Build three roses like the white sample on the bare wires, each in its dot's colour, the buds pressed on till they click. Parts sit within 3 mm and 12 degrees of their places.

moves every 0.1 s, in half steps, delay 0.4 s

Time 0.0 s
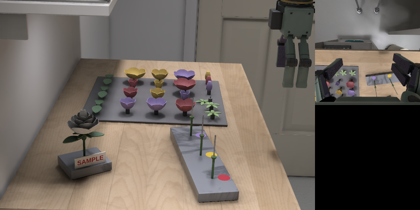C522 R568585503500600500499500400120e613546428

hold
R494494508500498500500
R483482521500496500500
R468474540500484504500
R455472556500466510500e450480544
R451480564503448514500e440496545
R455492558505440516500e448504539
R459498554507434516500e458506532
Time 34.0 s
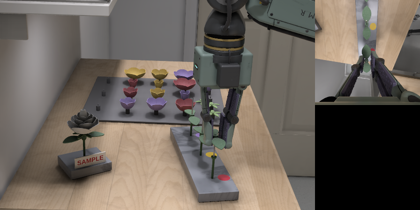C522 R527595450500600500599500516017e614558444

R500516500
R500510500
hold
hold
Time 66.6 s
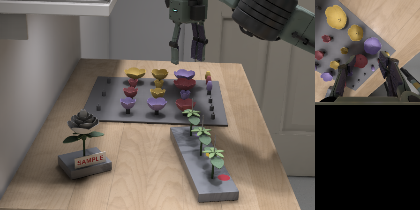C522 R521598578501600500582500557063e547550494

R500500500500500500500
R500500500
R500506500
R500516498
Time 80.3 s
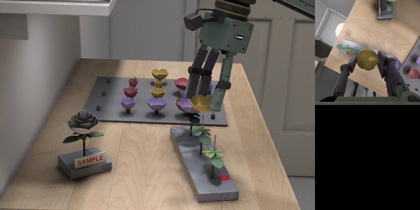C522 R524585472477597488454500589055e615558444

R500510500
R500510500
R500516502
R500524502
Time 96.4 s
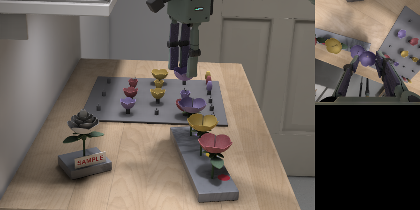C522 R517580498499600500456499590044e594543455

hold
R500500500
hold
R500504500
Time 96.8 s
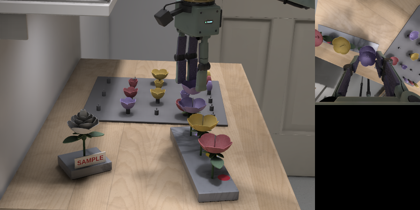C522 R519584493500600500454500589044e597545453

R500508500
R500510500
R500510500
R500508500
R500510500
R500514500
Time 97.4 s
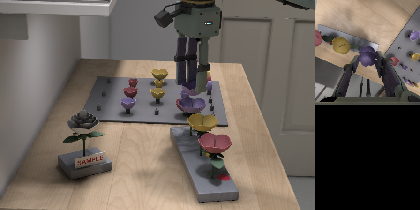C522 R520585493501600500454500589044e597545453

R500518500
R500520500
R502520500
R500514500
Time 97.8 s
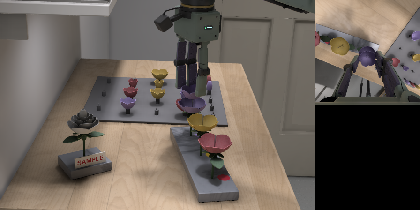C522 R520588493500600500454500589044e597546452

R500508500
hold
hold
hold
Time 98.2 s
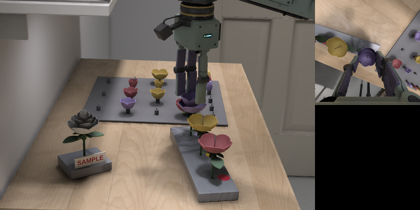C522 R520592493501600500454500589044e597548451

R500500500500500502508
hold
R500500500500500500500
hold
R500486502
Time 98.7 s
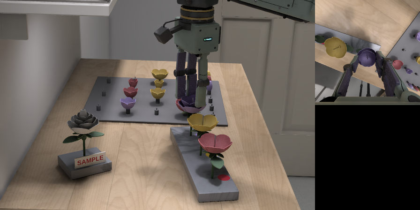C522 R520592493500600500454500589044e598548451

R498460506
R493452530500502500500
R487466567500504500500
R483484595500506500500e443484531
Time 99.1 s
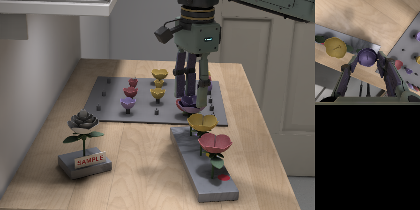C522 R520592493500600500454500589053e598548451

R481498607500508500500e423510530
R481508607500508500500e421516532
R481514607500506500500e428504542
R481514605500506500500
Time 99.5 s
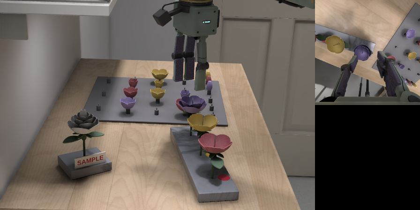C522 R518584503500600500456500590053e590543457

R481516609500506500500e424510552
R481518605502506500500e420526552
R481522603502506500500e429520556
R481524605502508502500e437508563
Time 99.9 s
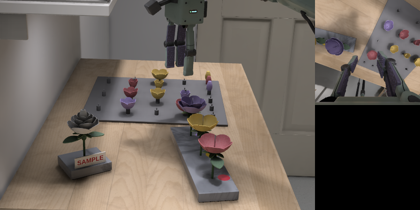C522 R514586526500600499461501592053e575544465

R481524605500508502500
R481524607500506500500
R481522605500506500500
R483524597502506502500
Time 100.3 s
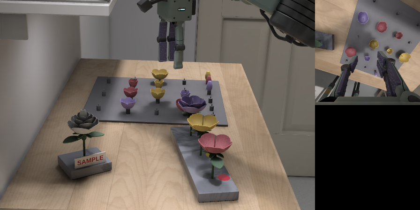C522 R510590548501600500465501594053e559547478

R486530583502506502500
R489534559
R494538536
R497532516
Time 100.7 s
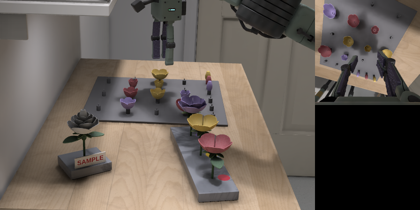C522 R506595570501600499470501595053e548548495

hold
hold
hold
hold
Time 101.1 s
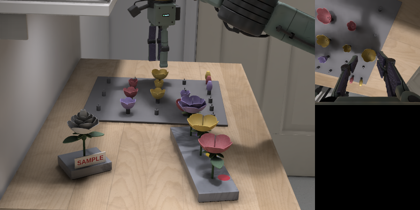C522 R504602582501600499472501596053e544551502

R500510500
R502518500
R502520498
R500516498
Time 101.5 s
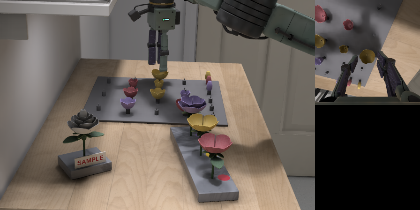C522 R504603582500600500472500596053e544551501

R500508500
hold
R500500502500502500491
hold
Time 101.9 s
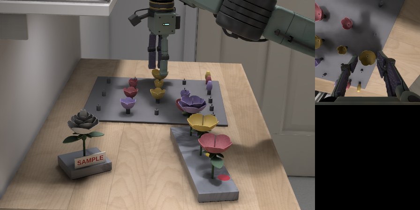C522 R504607582500600500472500596053e543553501

R500500500500500500500
hold
hold
hold
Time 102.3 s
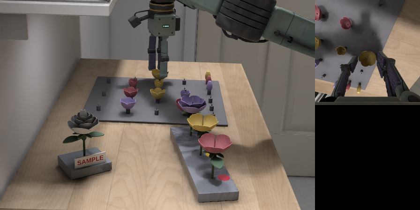C522 R504607582500600500472500596053e543553501

hold
hold
hold
hold
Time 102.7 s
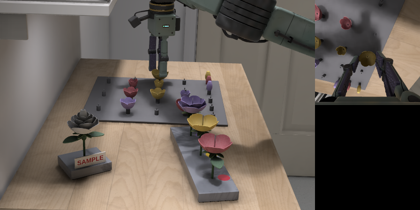C522 R504607582500600500472500596045e543553501

R500494500
R500484500
R500462500
R500444496
R505430472500498500500
R509432443
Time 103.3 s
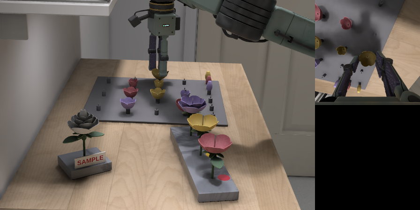C522 R504606582500600500472500596045e544552501

R514450417500496500500e537486436
R517470399500494500500
R519482393500494498500
R519482391498494498500
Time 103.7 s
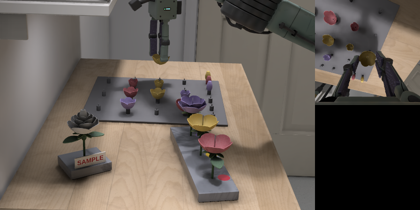C522 R505592576500600500471500596045e548546498

R519482391
R519482391500496500500
R519484391500494500500
R517484393500494498500
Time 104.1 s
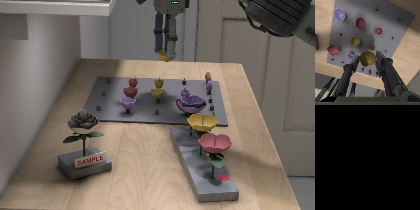C522 R509587554500600500467500594045e558545481

R517484391498494498500e557514445
R519484391498494498500
R519488395500494498500
R519490393500494500500
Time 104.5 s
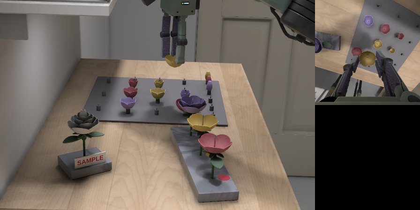C522 R513583531499600501464499593045e571546466

R519492391498494500500
R517494391
R519496391498496498500e567492477
R519500395500494500500e567490481
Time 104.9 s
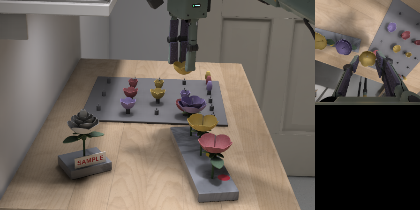C522 R517580508500600501460499592045e584550456

R517502401500494500500
R514508419500496500500
R509522441
R504530468498498500500
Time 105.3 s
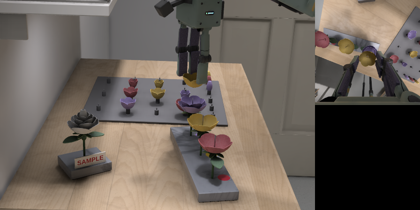C522 R521579485500600500456500590045e598550450

R501520488
R500508496
R500500500
hold
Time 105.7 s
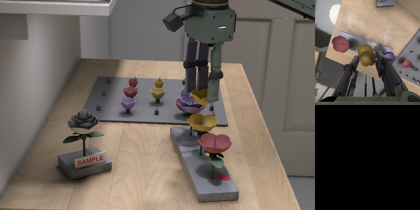C522 R523583472500600501454499589045e604554447

hold
R500504500
R500508500
R500510500
R500510500
R500510500
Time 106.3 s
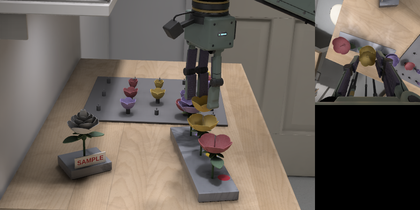C522 R523584472500600500454500589045e604554447

R500510500
R500514500e504498500
R500518500e508492502
R500520500e510490502
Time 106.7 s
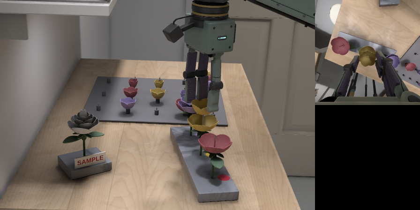C522 R523586472500600500454500589045e605555447

R500518500e508490502
R500514500e506492502
R500506500e502498500
hold
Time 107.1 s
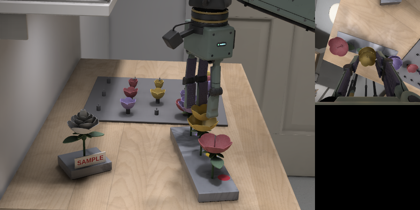C522 R523590472500600500454500589045e606554447

hold
R500502500
hold
R500500500500500500507
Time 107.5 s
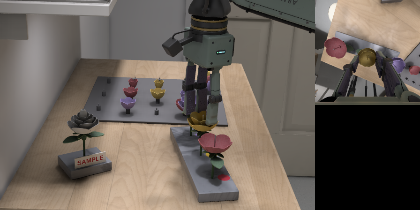C522 R523592472500600500454500589045e607553447

hold
hold
hold
R500496500
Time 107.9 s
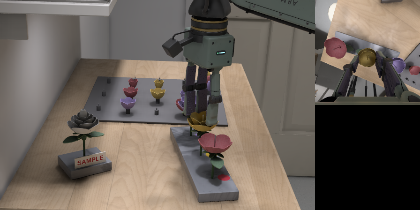C522 R523592472500600500454500589046e607554447

R500472506
R499450518500502500500
R495456556500506500500
R492476592500510500500
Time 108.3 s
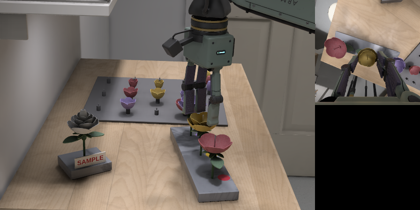C522 R523592472500600500454500589052e607553447

R491494613500512500500
R492500617500512500500
R492508615500510500500
R491518611502510500500
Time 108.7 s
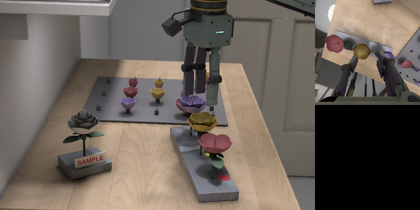C522 R522584483500600500458500591052e603548450

R491532607502510500500
R493546600502510500500e433522521
R494556584500508500500e432546511
R495562562502506500500e448544509
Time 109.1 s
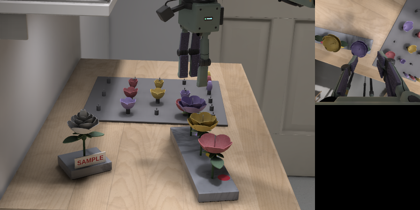C522 R520586507500600499465500594052e592544455

R498556536502504500500e472528503
R501548520
R500528506
R500510502
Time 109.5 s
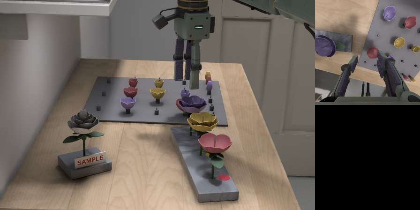C522 R519597525500600499471501596052e579550459

hold
hold
R498508498
R496518498
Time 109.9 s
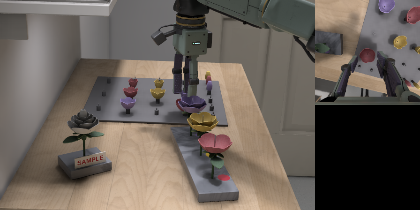C522 R519603527500600500472500596052e577553459

R496520500
R498516500
R500510500
hold
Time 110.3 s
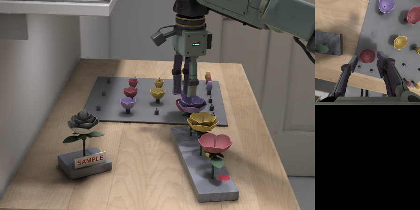C522 R519605527500600500472500596052e577554459

hold
R500500500500502500492
hold
R500500500500500500500
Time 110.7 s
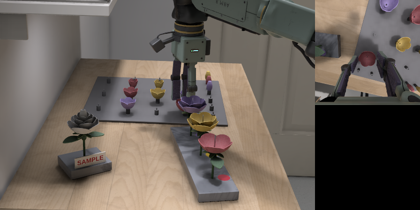C522 R518607527500600500472500596052e576555458

hold
R500498500500500500497
hold
hold
hold
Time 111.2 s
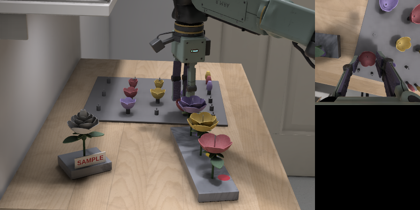C522 R518607527500600500472500596045e576555458

R500494500
R500484500
R500462500
R502438496
R503418476500498500500
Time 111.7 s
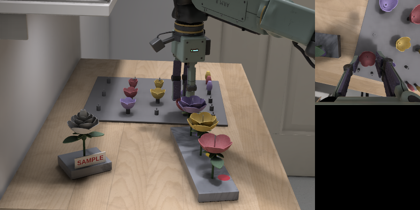C522 R518607527500600500472500596044e576555458

R504412454500496500500
R506422426500494500500
R509442405500494500500
R511464393500492498500
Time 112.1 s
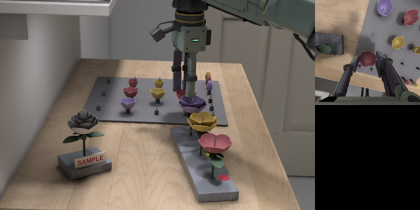C522 R519597527500600500472500596044e578550459

R513476387498492498500e553516469
R512486385498492500500e553518471
R512492385498492500500e551520474
R512498385498492500500e547518478
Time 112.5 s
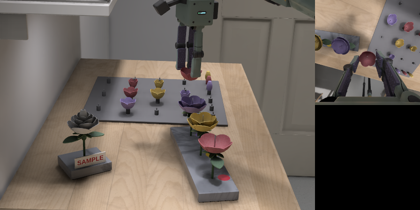C522 R520582510500600501468499595044e589547455

R510500385498492500500e551498487
R511500387500492500500e552482495
R512500385500490500500
R511504395498492500500
